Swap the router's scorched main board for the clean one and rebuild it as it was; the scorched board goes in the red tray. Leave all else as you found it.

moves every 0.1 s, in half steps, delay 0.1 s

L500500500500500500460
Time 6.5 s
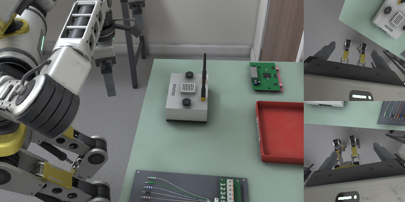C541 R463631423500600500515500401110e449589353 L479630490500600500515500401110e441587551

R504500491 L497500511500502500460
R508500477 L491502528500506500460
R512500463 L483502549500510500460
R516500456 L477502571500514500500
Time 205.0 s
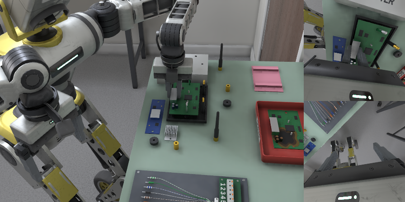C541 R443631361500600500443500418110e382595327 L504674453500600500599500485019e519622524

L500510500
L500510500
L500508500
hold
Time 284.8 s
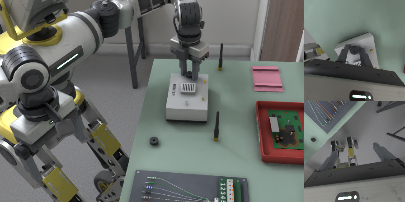C541 R443631361500600500443500418110e382594327 L517667468500600500586500448035e509623538

L500500500500398500500
L500500500500398500500e502494499
L500500500500400500500
L500498500500400500500
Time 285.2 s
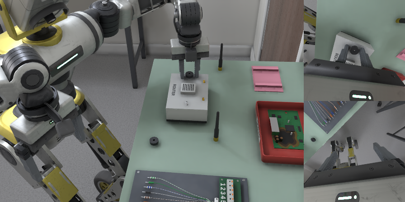C541 R443631361500600500443500418110e382594327 L517666468500600500599500513035e508623538

L500500500500398500500
L500500500500398500500
L500500500500400500500
L500500500500400500500
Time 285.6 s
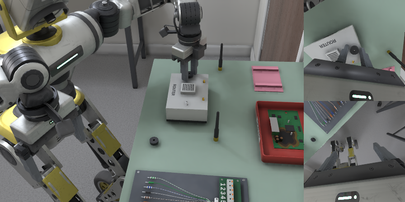C541 R443631361500600500443500418110e382594327 L517666468500600500554500584035e508623538

L500500500500398500500
L500500500500398500500
L500500500500400500500
L500500500500400500500
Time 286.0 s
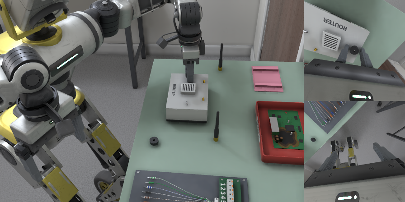C541 R443631361500600500443500418110e382594327 L517666468500600500489500599035e508623538

L500500500500398500500e501494502
L500500500500398500500
L500498500500400500500
L500500500500406500500
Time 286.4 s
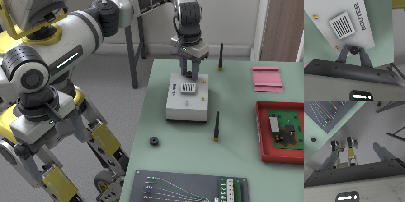C541 R443631361500600500443500418110e381594327 L517666468500600500417500556035e508622538

L500500500500442500500
L500500500498480501500
hold
hold
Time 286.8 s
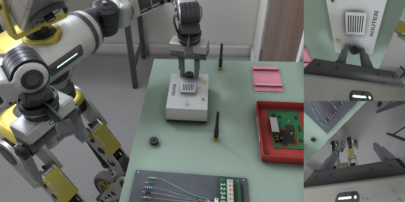C541 R443631361500600500443500418110e381594327 L517666468500600499406500533035e508622539

L500500500500500500486
hold
hold
L500500500500502500493
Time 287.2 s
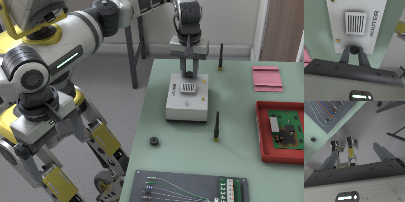C541 R443631361500600500443500418110e381594327 L517666468500600499406500533025e508622539

L500500500500508500500
L500500500502544499500
L500500500502582499500
L500500500500600500500
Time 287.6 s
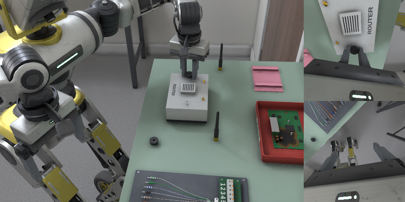C541 R443631361500600500443500418110e381594327 L517666468500600500421500562025e508623539

L500500500500602500500
L500500500500602500500
L500500500500604500500
L500500500500604500500
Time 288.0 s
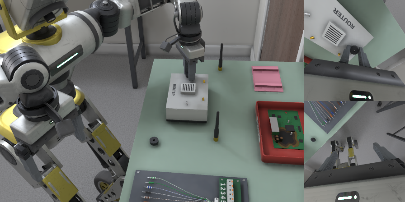C541 R443631361500600500443500418110e381594327 L517666468500600500488500599025e508623539

Re501500502 L500500500502604499500e502494499
L500500500502604499500
L500500500500602500500
L500500500500602500500
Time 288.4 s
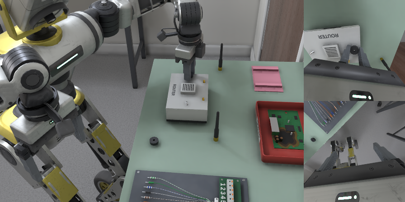C541 R443631361500600500443500418110e381594327 L517666468500600500554500584025e508622538

L500500500500604500500
L500500500500604500500
L500500500500604500500
L500500500500604500500
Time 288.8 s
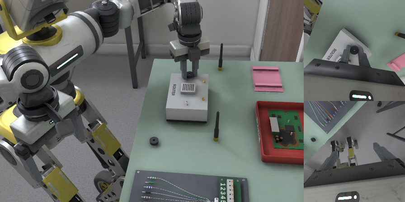C541 R443631361500600500443500418110e381594327 L517666468500600500598500522025e509623538

L500500500499602498500
L500500500499602498500
L500500500500604500500
L500500500500604500500
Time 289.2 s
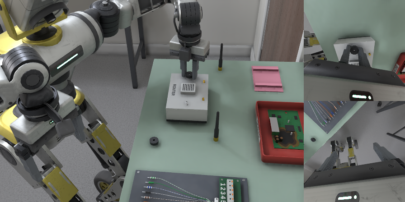C541 R443631361500600500443500418110e381594327 L517666468500600500579500438025e509623538

L500502500500604500500
L500502500500604500500
L500502500500602500500e501494502
Re503508497 L500502500500604500500
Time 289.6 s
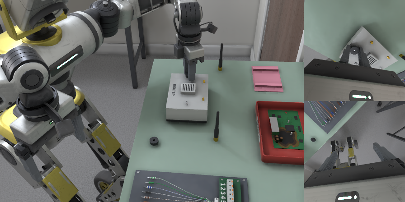C541 R443631361500600500443500418110e381594327 L517666468500600500513500401025e509623538

L500502500500602500500
L500500500500584500500
L500500500500564500500
L500500500500554500500
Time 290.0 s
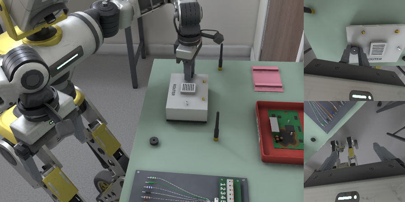C541 R443631361500600500443500418110e382595327 L517666468500600500452500412024e508623538

L500500500500550500500
L500500500500532500500
L498500501500514500500
hold
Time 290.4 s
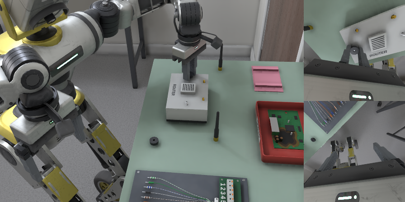C541 R443631361500600500443500418110e382595327 L517666468500600500434500425024e508623538

hold
hold
L500500500500516500500
L500500500500530500500
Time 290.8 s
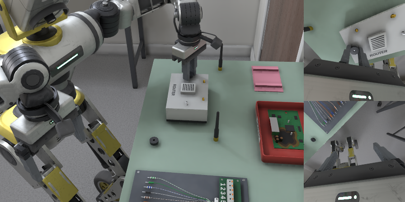C541 R443631361500600500443500418110e382595327 L517666468500600500430500429024e508623538

L500500500500536500500
L500500500500534500500
L500500500500522500500
L500500500500510500504
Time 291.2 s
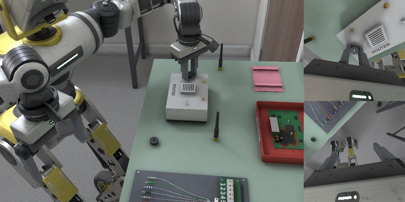C541 R443631361500600500443500418110e382595327 L517666468500600500416500445025e508623538

hold
hold
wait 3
L500500500500500500513
hold
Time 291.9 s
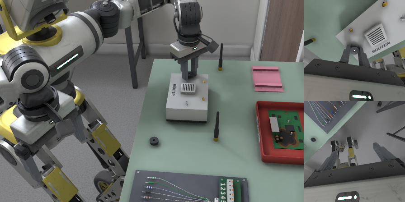C541 R443631361500600500443500418110e382595327 L517666468500600500416500446025e508623538

hold
hold
L499490498500492500500
L499472498500474500500
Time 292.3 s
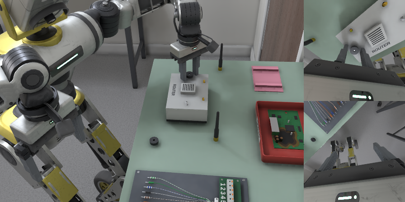C541 R443631361500600500443500418110e382595327 L517666468500600500416500445038e509623538

L492464486500450500500e516490485
L481468464500426500500e534492465
L471484442500414500500
L462504426500412500500
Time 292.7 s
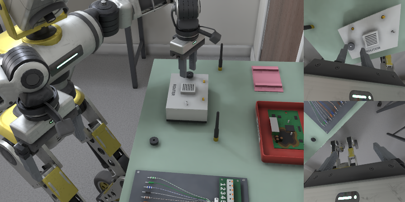C541 R443631361500600500443500418110e382595327 L514660462500600500447500415038e515622530

L455516417500410500500
L452520412499408502500
L453518410498406501500
L453518411498406501500e529500392
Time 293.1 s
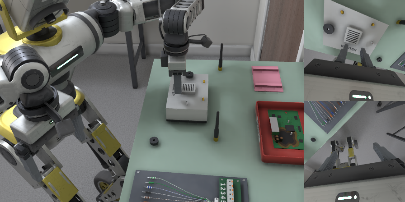C541 R443631361500600500443500418110e382595327 L506662446500600500504500400038e524624514

L453518411498406501500
L453520411498406501500
L454522413498408501500
L458524421500410500500
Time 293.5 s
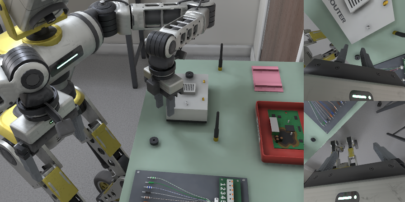C541 R443631361500600500443500418110e382595327 L495666426500600500568500427038e528625489

L465526437500420500500
L479528462498438501500
L491528482498458501500
L498522494498474501500
